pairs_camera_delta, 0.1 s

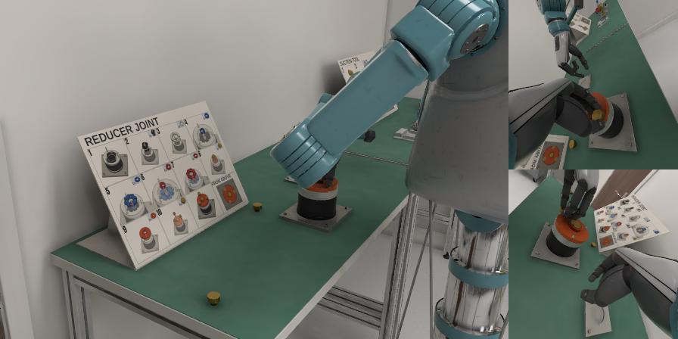R 214 -31 1460, -3 93 35, -88 15 -45, 10, tips 16 29 124, 15 65 126, 7 43 74. L 185 23 1271, -3 94 35, -6 35 -94, 17, tips 15 -31 124, 24 -63 125, 7 -63 124. Base. Camera 589, 3 -93 -36

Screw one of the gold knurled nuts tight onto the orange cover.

R: position x=+0 y=+0 z=+0 grip=+1 thumb thumb_x=+0 thumb_y=-1 thumb_z=+0 index index_x=+0 index_y=+1 index_z=-1 middle middle_x=+0 middle_y=+0 middle_z=+0 | L: position x=+0 y=+0 z=+0 rotation rx=-0.4 ry=+24.9 rz=+9.1 grip=-14 thumb thumb_x=+2 thumb_y=-16 thumb_z=-5 index index_x=-1 index_y=+8 index_z=-2 middle middle_x=-1 middle_y=+6 middle_z=-2 | base forward=+0 left=+0 turn_left=+0.0
